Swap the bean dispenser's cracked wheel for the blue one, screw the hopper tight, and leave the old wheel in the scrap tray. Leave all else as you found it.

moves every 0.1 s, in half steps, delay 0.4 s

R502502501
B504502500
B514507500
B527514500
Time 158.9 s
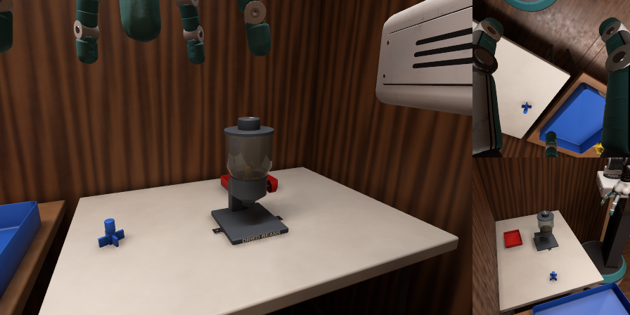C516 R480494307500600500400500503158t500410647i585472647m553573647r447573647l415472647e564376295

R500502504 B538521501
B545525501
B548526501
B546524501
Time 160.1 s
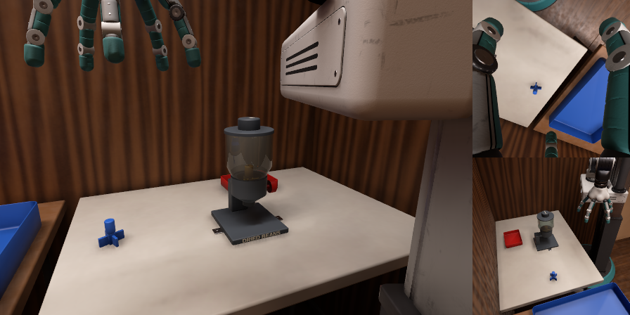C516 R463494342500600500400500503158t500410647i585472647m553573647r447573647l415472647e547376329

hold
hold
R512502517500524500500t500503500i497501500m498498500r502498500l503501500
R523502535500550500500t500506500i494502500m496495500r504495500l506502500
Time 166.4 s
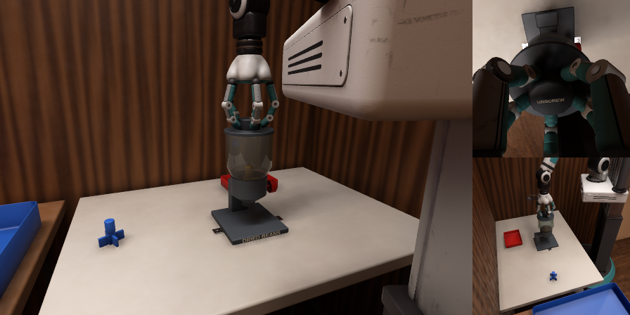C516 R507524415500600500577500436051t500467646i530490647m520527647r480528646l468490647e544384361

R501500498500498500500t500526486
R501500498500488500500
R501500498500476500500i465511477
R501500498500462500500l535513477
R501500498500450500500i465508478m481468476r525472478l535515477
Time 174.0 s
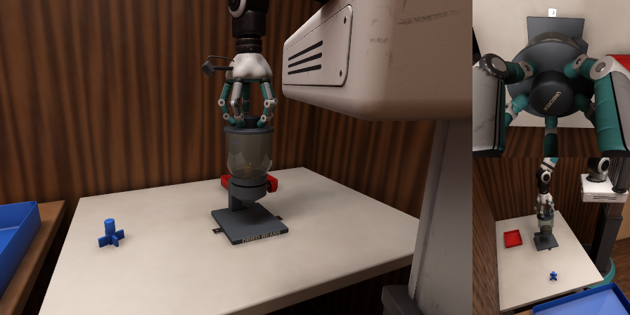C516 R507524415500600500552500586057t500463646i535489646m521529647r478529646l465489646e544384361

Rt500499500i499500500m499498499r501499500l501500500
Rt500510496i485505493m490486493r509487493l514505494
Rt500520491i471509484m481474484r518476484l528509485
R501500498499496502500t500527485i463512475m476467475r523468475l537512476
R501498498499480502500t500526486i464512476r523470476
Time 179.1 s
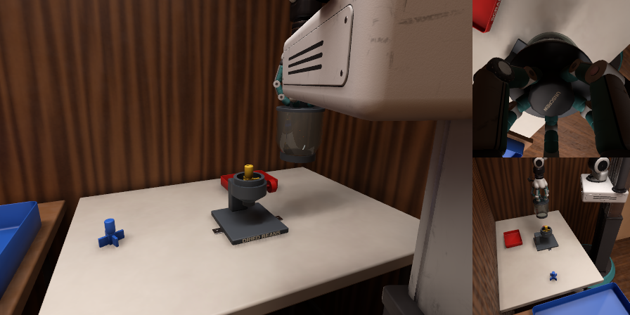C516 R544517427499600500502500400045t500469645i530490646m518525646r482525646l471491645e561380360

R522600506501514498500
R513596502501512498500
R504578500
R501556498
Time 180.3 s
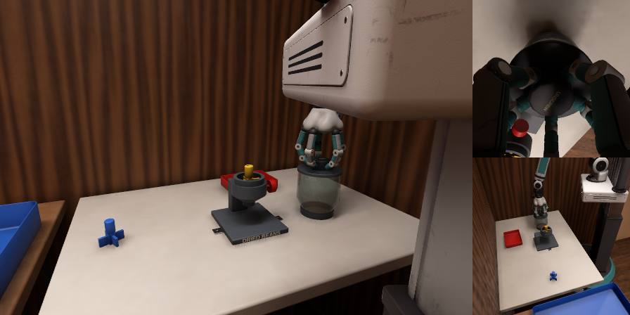C516 R556555431500600500484500401045t500469645i530490646m518525646r482525646l471491645e561400390

Rt500513494i480507491m487483490r512483491l519506491
Rt500500501i499500500m500499500r500499500l501500500
Rt500499500i501500500m501500500r500501500l499500500
hold
Rt500500499m500500499r500500499
Rt500499500i500500499l500500499
Rt500496500i504499500m502503500r498503500l497499500
R501484498t500496500m502503500r498503500l496499500
R498462499m502503500
R485454495i502499500m502503500r498503500l497499500
R469458487i502499500
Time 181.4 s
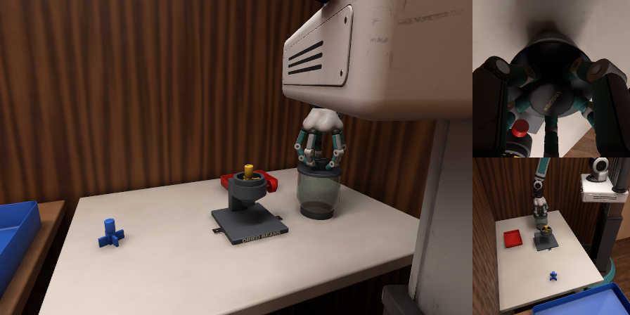C516 R556555431500600500484500401051t500466646i532490646m520527646r481527646l468490646e561400390

R442466478t500499500
R418472472t500499501l499499501
R404480465t500499501
R402484464
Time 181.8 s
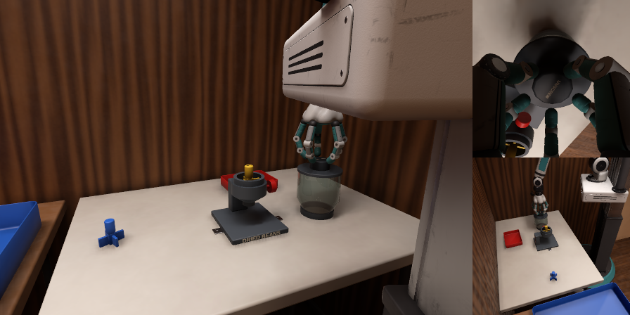C516 R554548431500600500484500401059t500463646i536488646m522530646r478530646l465489646e560395383

R401490466
R401494466r500500501
R403502466
R411508468
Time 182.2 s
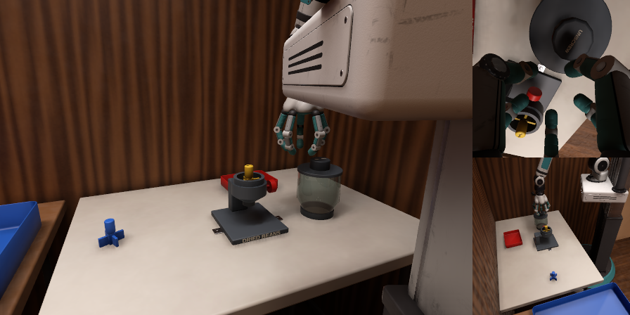C516 R536542424501600500484500401061t500461646i537488646m523531646r478531646l463488647e550391376

R434518475
R459522484
R481516493
R495508497
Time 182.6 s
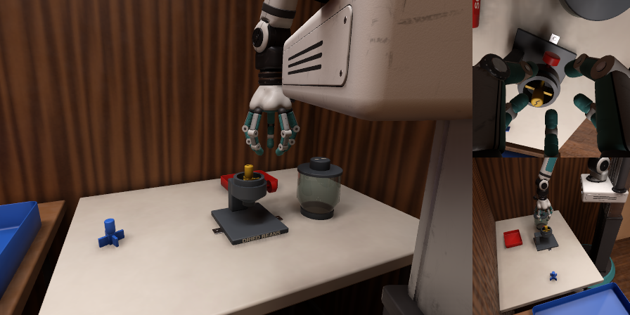C516 R515541417501600500484500401061t500461647i537488646m523531646r477531647l463488647e540392372

R501502498
hold
R503502499t500501500i499500500m499499500r501498500l502501500
R502514501t500505500i496501500m497496500r503495500l505502500
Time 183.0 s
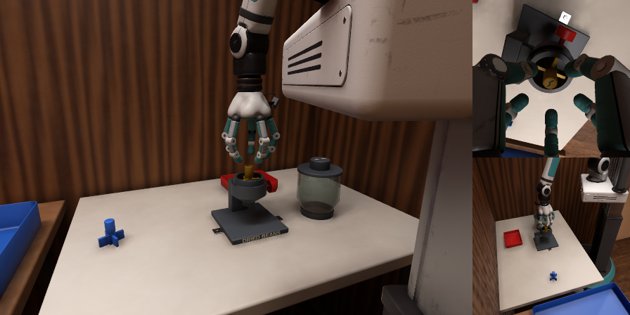C516 R507544415501600500484500401061t500461647i537488646m523531646r477531647l463488647e536394373

R502526501r503495500l505502500
R500534500t500505500i496502500m497496500r504495500l505502500
R501538498t500505500i496502500m497496500r504495500l505502500
R501532498t500505500i496502500m497496500r504495500l505502500
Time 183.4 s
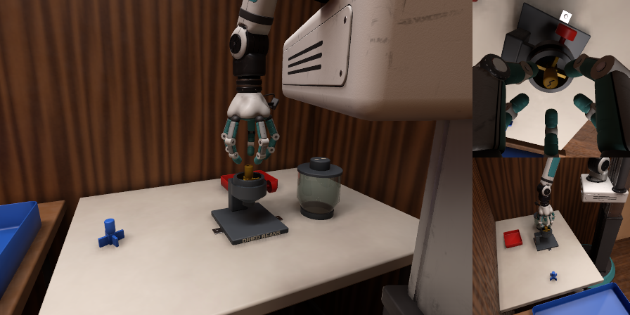C516 R507545415500600500484500401058t500463647i536488646m522530646r478530647l465488647e535395374

R503524499t500505500i496501500m497496500r504495499l505502499
R503512499t500505500i496501500m497496500r504495499l506502499
Rt500505500i496501500m497496500r503495500l505501500
Rt500505500i496501500m497496500r503496500l504501500
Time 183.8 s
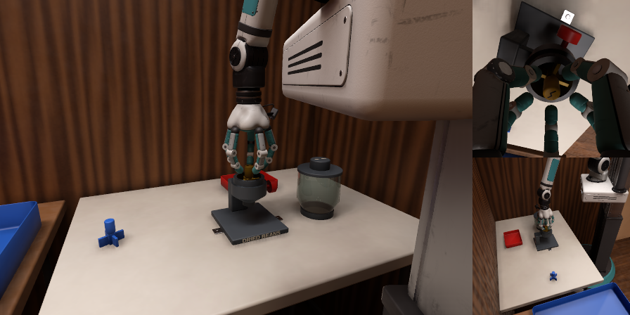C516 R507553415500600500484500401045t500470647i531490646m518525647r483524647l471491647e533399378

Rt500505500i496501500m497496500r503496500l504501500
Rt500505500i496501500m497496500r503496500l505502500
Rt500505500i496501500m497496500r503496500
R503502499502498501500t500505500i496501500m497496500r503496500l505501500
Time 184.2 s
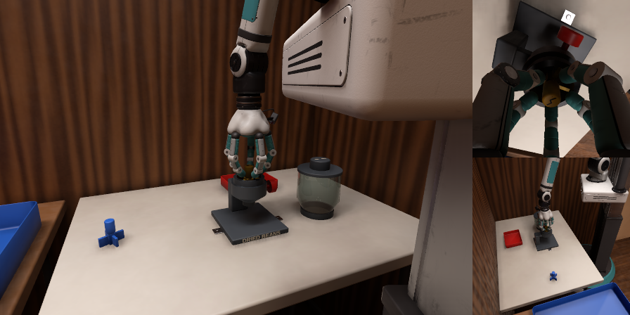C516 R507554415500600500484500401033t500476647i527491646m515521647r487518647l476492647e532400379

Rt500505500i496502500m497496500r503495500l505501500
Rt500505500i496502500m497496500r501499500l505502500
Rt500500499i495502500m497495500l505502500
Rt500499499i495501500m500499499l501500499
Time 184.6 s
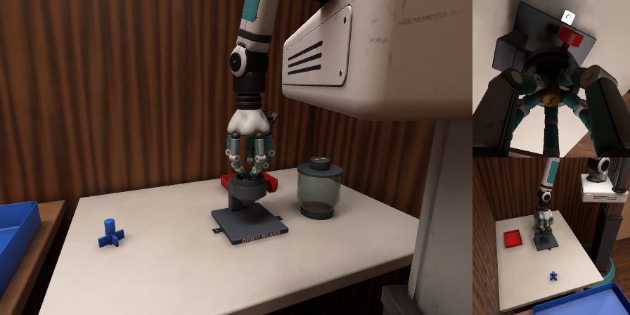C516 R507554415500600500484500401022t500482647i522493646m512516647r490514647l481494647e532400379

R501502498i495501500l500500499
Rt500501500i499500500m498498499r502498499l503501499
Rt500507497i492503495m493491495r506491494l511504495
Rt500511494i486505491m489486491r510486490l517506491
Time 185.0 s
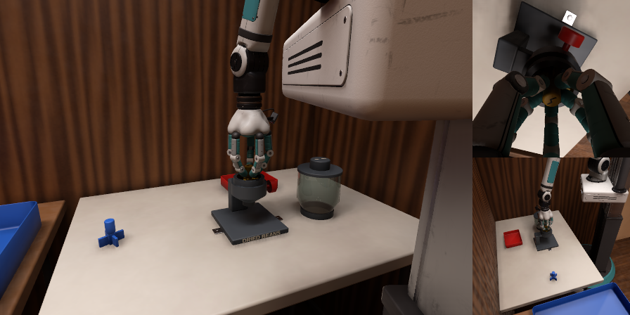C516 R507554415500600500485500401019t500482647i518494647m510514648r490514648l484495648e532400378

Rt500511494i485505491m489485490r510486490l517506490
Rr510487491
hold
R503498499
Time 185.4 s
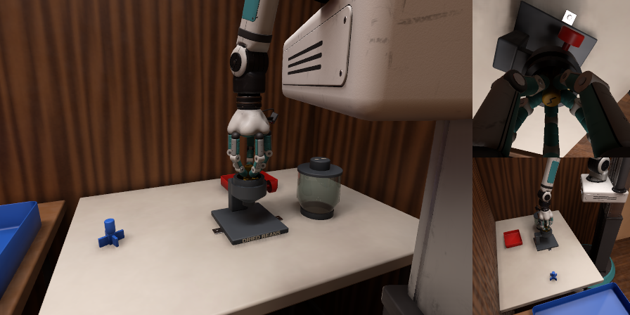C516 R507554415500600500485500401017t500483646i516495646m510513647r491513647l485495647e532400378

R503484499
R503468499
R502454501
R503448508
R504458533
R504474562
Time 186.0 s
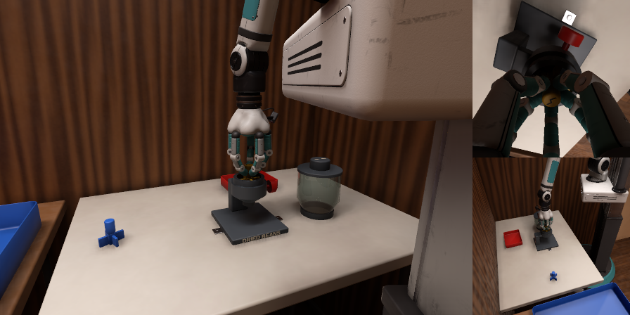C516 R507552415500600500485500401016t500484646i516495646m510513647r491513647l485495647e534398377

R506492585
R508504599
R508514604
R506520603
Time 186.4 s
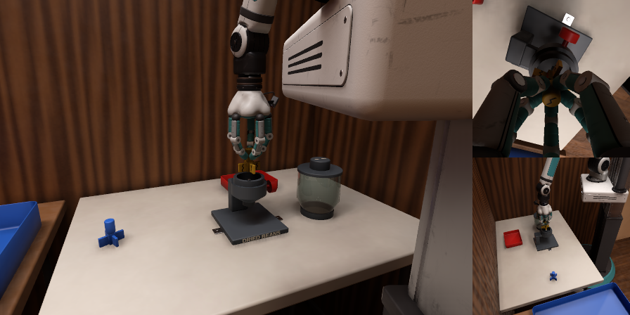C516 R507542420500600501485501401016t500484646i516495646m510513647r491513647l485495647e537394375

R507524601t500511494m489484489l518506489
R507528601
R508534599t500512494i484505491m488483488r511485490l520507488
R506540598t500514492i482506489m487481486r512484488l521508486
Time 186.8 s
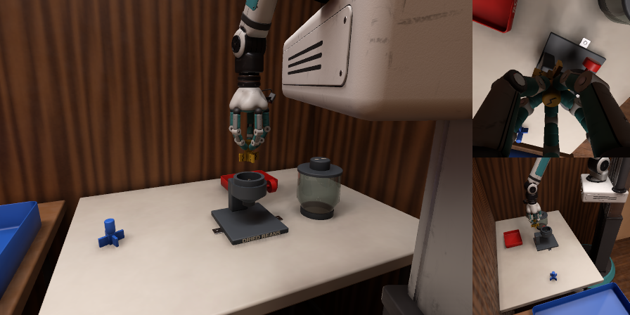C516 R508543441500600500485500401016t500484646i516495646m510513647r491513647l485495647e538403386

R508546595i481506488m486480485r513483487l522508485
R506552589
R505558578
R503562563
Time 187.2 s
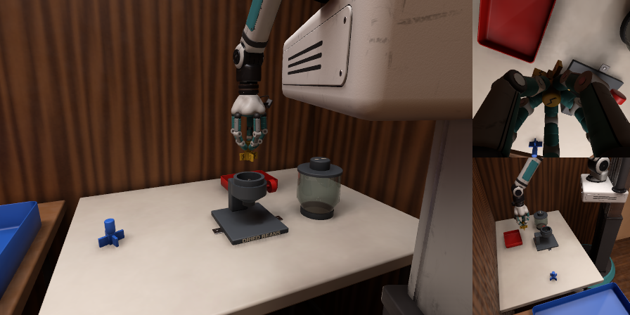C516 R509550462500600500485500401016t500484646i516495646m510513647r491513647l486495647e538418397

R503556539
R502544519
R502524505
hold
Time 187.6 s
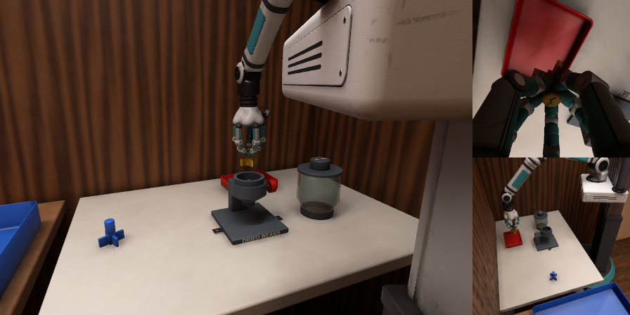C516 R510561481500600499485499401016t500484646i516494646m510512647r491513646l486495647e539439406

hold
R501500498
R501504498
R501520498
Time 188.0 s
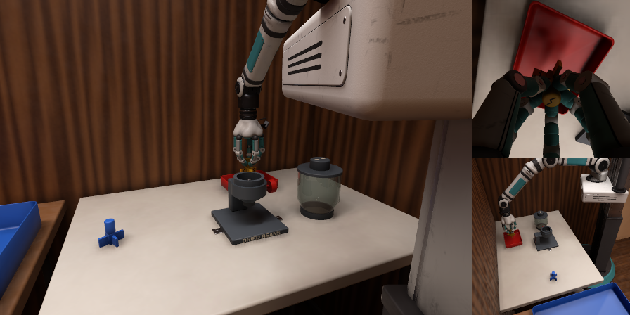C516 R511569485500600500485500401016t500484646i516494646m510512647r491513646l486495647e539446408

R501538498r512484488l522507485
R501544498
R501538498
R501526498
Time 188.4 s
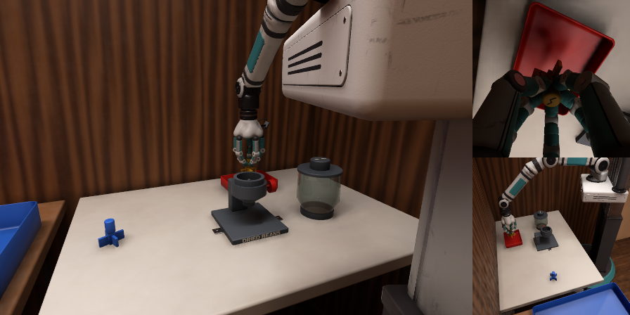C516 R511569485500600500485500401016t500484646i516494646m510512647r491513646l486495647e539447408

R501516498
R501508498
R501506498
hold
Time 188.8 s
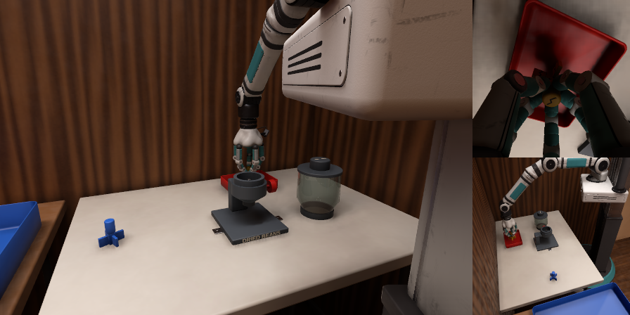C516 R510578485500600500485500401016t500484646i516494646m510512647r491513646l486495647e538454409

hold
Rt500512494i485505492m488484488r510487491l518506489
R504502497500498500500t500505498i494502497m495493496r504495497l507502496
Rt500499500i501500500m501500500r500501500l499500500
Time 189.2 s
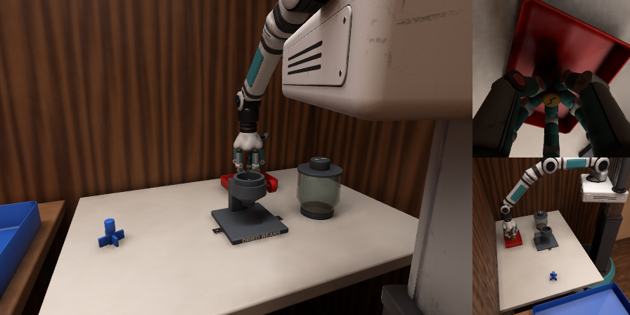C516 R510579485500600500485500401016t500484646i516494646m510512647r491512646l486495647e538455409

hold
Rm500501500r500501500
Rt500499499i500500499m500501499r500500499l500500499
R501500498t500497499i502499499m501502499r498502499l498499499
R501482498t500493500i507498500m504506500r495506500l492497500
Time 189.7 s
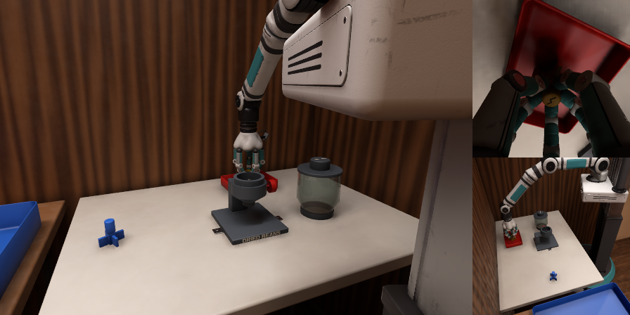C516 R510579485500600500486500401019t500482647i518494647m511514647r490514647l484494647e538454409

R499460497t500490501i511497501m506509500r493509500l488496500
R484440483t500489501i511497501m507510500r493510500l488497500
R467434462t500491500i509497500m505508500r494508500l491498500
R446440441t500495500i505498500
R430456424i502499500
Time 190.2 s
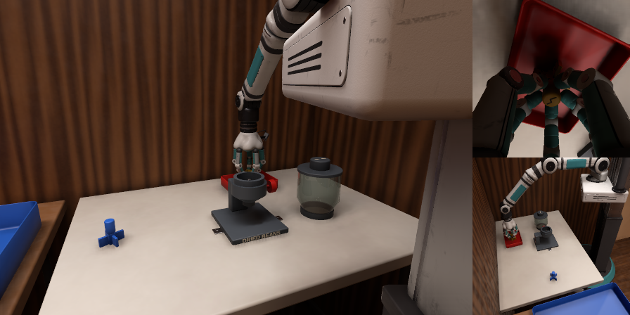C516 R510577485500600500486500401028t500477646i521493646m513517647r488517646l480493646e538451409

R419470414
R417480413
R418488412
R416494411
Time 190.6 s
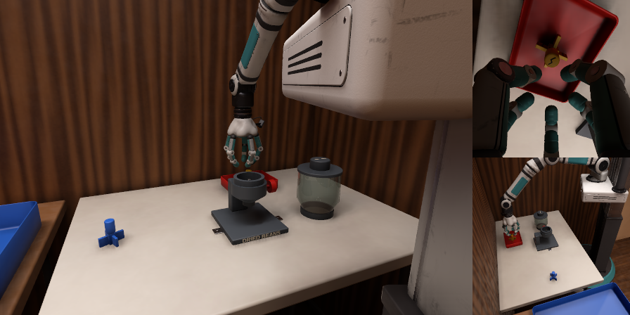C516 R502564476500600501486501401049t500467647i531490646m519526647r481526646l470490646e533435403

R416498411
R416500411
R417502409
R416504411
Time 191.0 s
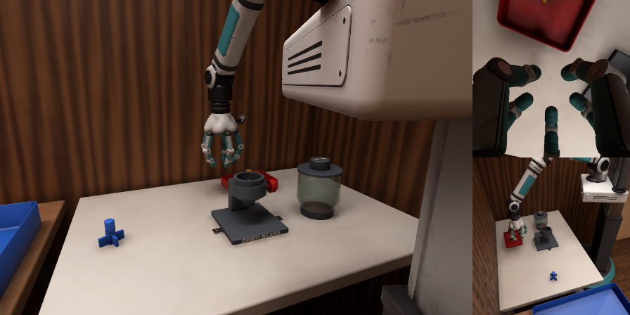C516 R484560457500600501486501401050t500467647i531490647m519527647r481527646l469490646e523427394

R417508413
R417510413
R416512413
R416514411
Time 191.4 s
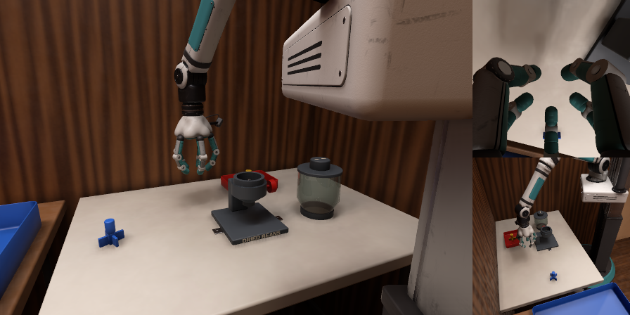C516 R465560438500600501486501401050t500467647i531490647m519527647r481527646l469490646e512425384

R418518412
R419520414
R427524420
R436524431
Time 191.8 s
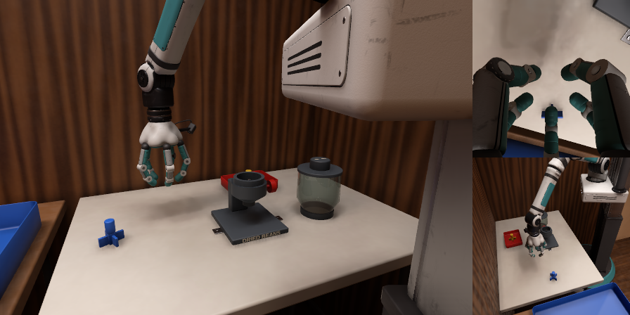C516 R447563420500600501486501401050t500467647i531490647m519527647r481527646l469490646e502428375

R454524449
R470522466
R485514484
hold
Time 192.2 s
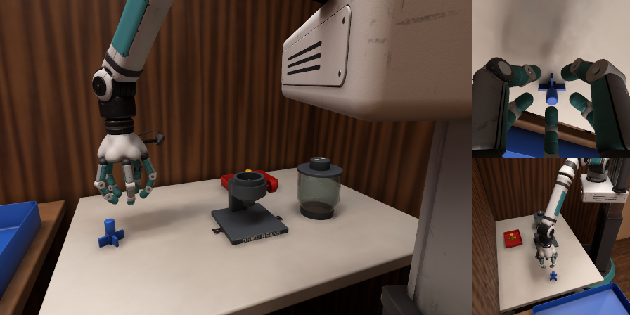C516 R431567402500600501486501401050t500467647i531490647m519527647r481527646l469490646e494435366

hold
R503500499
R503502499t500502500i499501500m499499500r501499500l501500500
R503514499t500505500i496502500m497496500r503496500l504501500
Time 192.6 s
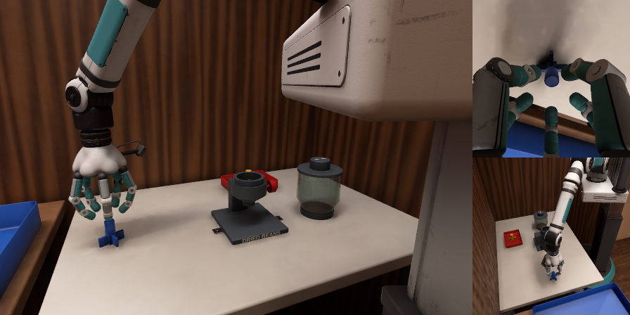C516 R424571396500600500486501401050t500467647i531490647m519527647r481527646l469490646e491439364

R504526500t500505500i495502500
R504536500t500505500i495501500m497496500r503496500l504501500
R504536500t500505500i495501500m497496500r503496500l505501500
R503532499t500505500i495501500m497496500r503496500l505501500
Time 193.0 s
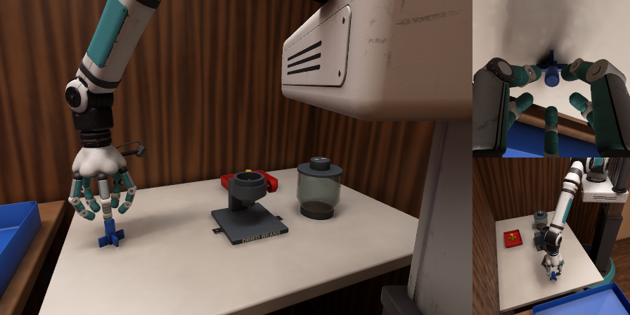C516 R425572396500600500486500401047t500469647i530490647m518526647r481526647l470490646e491439364

R503522499t500505500i495502500m497495500r503496500l505502500
R500512500t500505500i495502500m497495500r503496500l505502500
Rt500505500i495502500m497495500r503496500l505502500
Rt500505500i495502500m496495500r503496500l505502500
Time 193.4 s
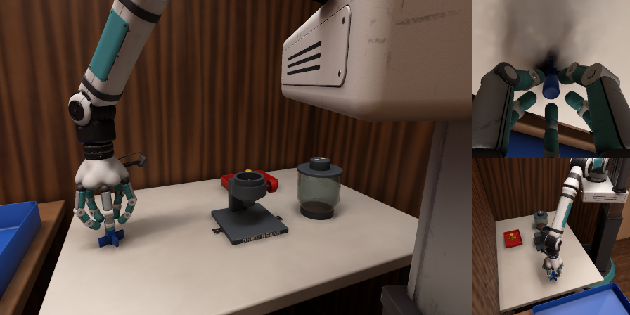C516 R425579396500600500486500401035t500475647i524492647m515521647r485521647l475492647e490445364

R503500499t500505500i495502500m496495500r503496500l505502500
Rt500505500i495502500m496495500r503495500l505502500
Rt500500499i494502500m499499499r503495500l505502500
Rt500504498i495501498m497495497r503496498l504501498
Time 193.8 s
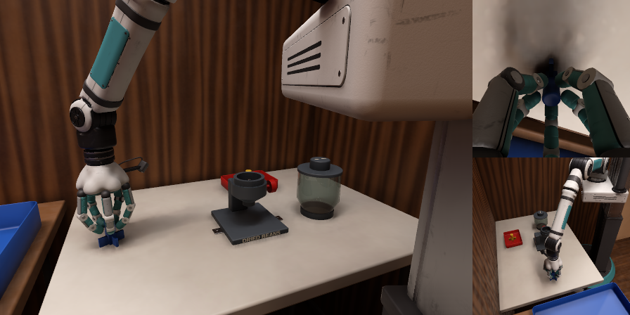C516 R425580396500600500486500401023t500481647i519494647m511515647r488517647l481494647e490446365

Rt500510495i488504493m492488492r507490493l512504493
R503502499500498500500t500515492i481506487m487482487r512485487l519506487
Rt500512494i484505490m490485490r510487491l515505491
Ri485504491r509488491
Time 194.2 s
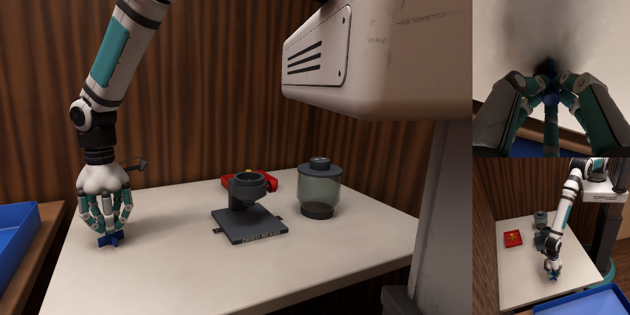C516 R425580396500600500486500401019t500482647i516495648m510514648r490514648l483495648e490446365

hold
Rm490486491
hold
R500498500
R503482499
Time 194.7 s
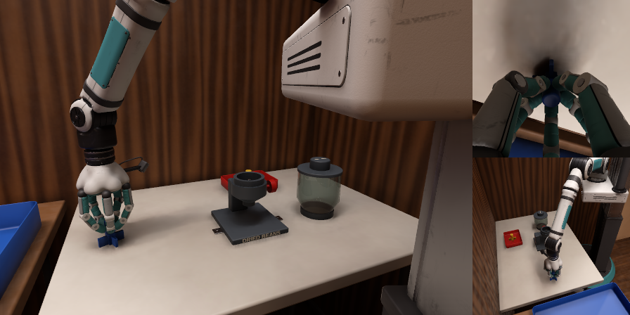C516 R425580396500600500487500401016t500484647i515495647m509513647r490513647l484495647e490446365

R506460501500502500500
R524436505500506500500
R547420509500510500500
R574416516500514500500t500512494i484505490m490485490r509487491l515505491
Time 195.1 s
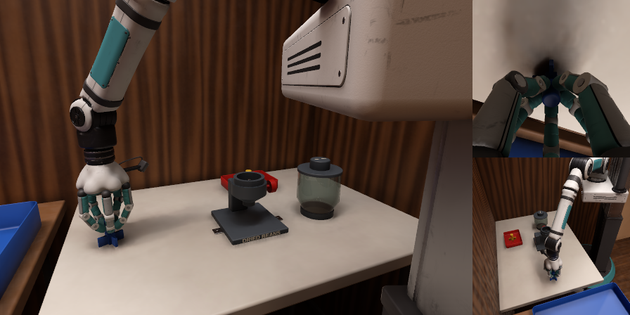C516 R425579396500600500486500401017t500484647i515495647m509513647r490513646l484495647e490445364

R595422519498516499500
R610434524498518499500t500513492i482506488m489483488r511486489l517505489
R617442525500520500500t500514492i480506487m488482487r512484488l519506488
R621450525500520500500t500515491i479507486m487481486r513483487l520506487
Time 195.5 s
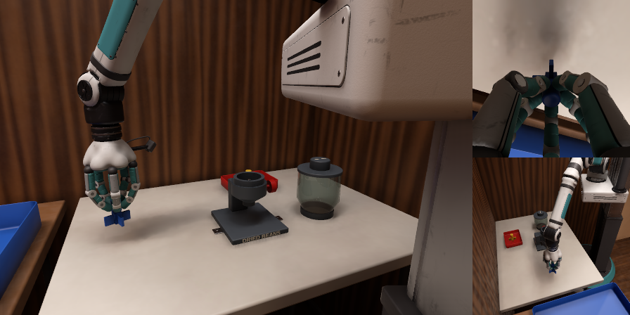C516 R434563398500600501480500402016t500484647i515495647m509513647r490513646l484495647e496427365

R623456526499520497500
R625464527499520497500
R625468527501520498500
R627472526501518498500
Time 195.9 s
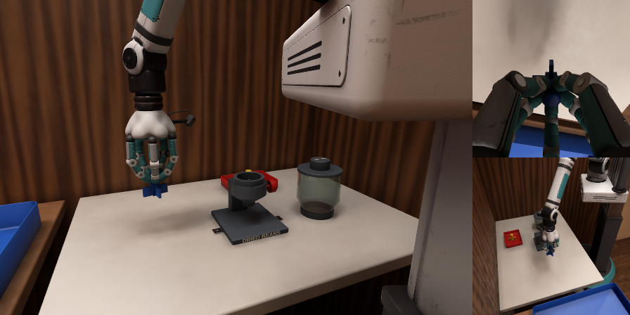C516 R458550404499600500466500406016t500484646i515495647m509513647r490513646l485495646e511408367

R627478528500516500500
R617488525498514499500
R599498521499512497500
R567514512501508498500
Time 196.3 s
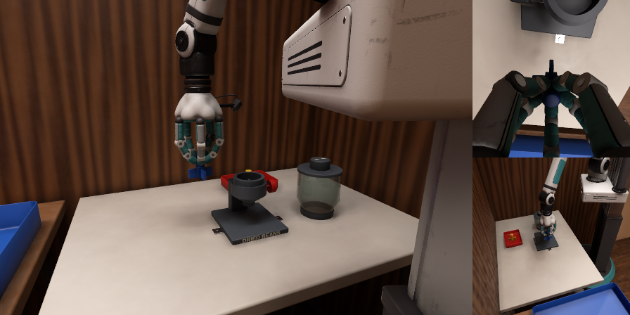C516 R485543410499600500453500412016t500484646i515496647m509513647r490513646l485495646e526396369

R537524507
R516520503
R506510501
hold
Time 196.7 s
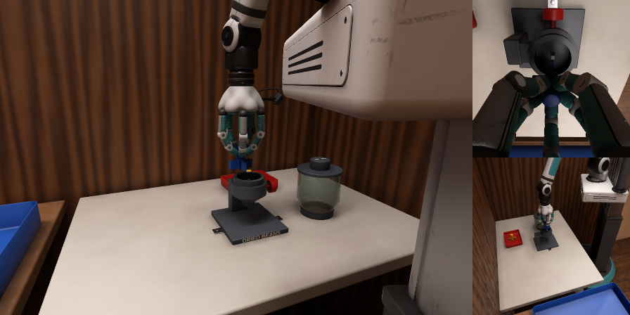C516 R505542414499600500445499416016t500484646i515496647m509513647r490513646l485495646e536393371

hold
hold
R501504498
R503506499500498500500
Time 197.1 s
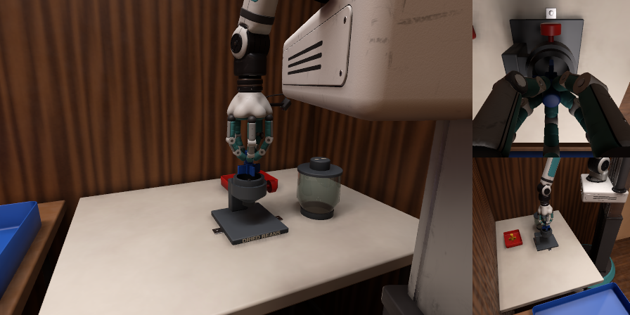C516 R507544415500600500445500416016t500484646i515496647m509513647r490513646l485495646e536394373

R503510499
R502510501
R501512498
R501512498
R501514498
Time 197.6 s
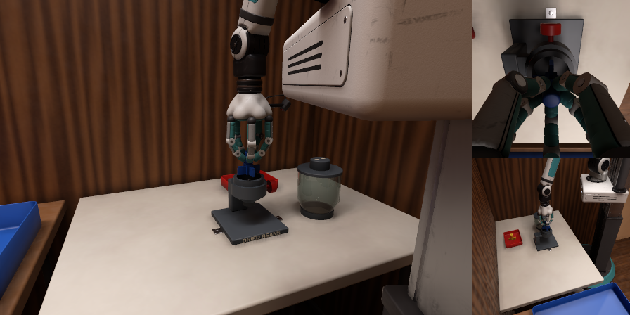C516 R507545415500600500446500416016t500484646i515496647m509513647r490513646l485495646e536394374

R502512501
R503512499
R503512499
R501512498
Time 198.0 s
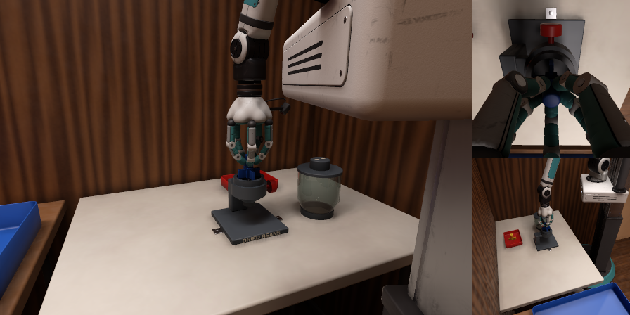C516 R507548415500600500446500416016t500484646i515496647m509513647r490513646l485495646e535396375

R501512498
R503512499
R503512499
R503512499
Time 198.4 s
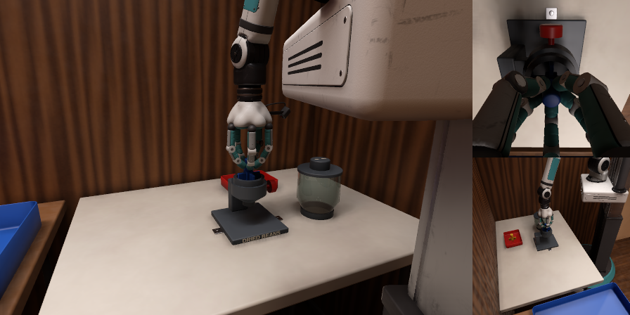C516 R507550415500600500446500416016t500484646i515496647m509513647r490513646l485495646e534398377

R501514498
R501512498
R501510498
R503506499
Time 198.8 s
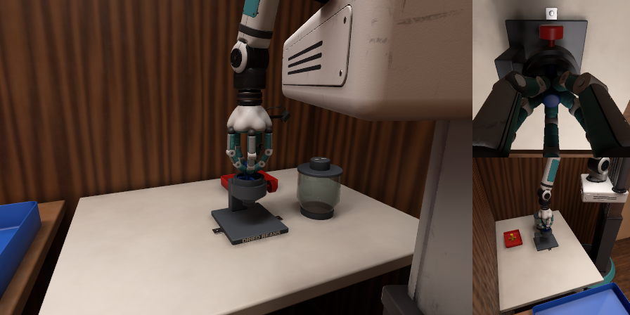C516 R507552415500600500446500416016t500484646i515496647m509513647r490513646l485495646e533399378

hold
Rt500514492i479506486l520507487
hold
R503502499
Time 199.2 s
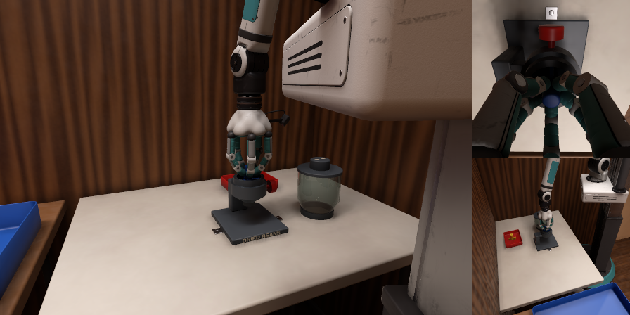C516 R507554415500600500446500416016t500485646i515496646m509513647r490514646l485495646e532400379

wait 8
Rt500507496i489503493m493490494r507491494l510504494
R501506498t500501500i499500500m500499500r500499500l501500500
Rt500499500i501500500m500501500r500501500l499500500
Rm500501500r500501500
Rt500499499i500500499m500501499r500501499l499500499
Ri501500499m501501499r499501499
R503502499t500495500i505498500m503504500r497504500l496498500
R503486499t500491500i509497500m506507500r494507500l491497500
R503464499t500489500i511496500m507508500r493508500l489496500
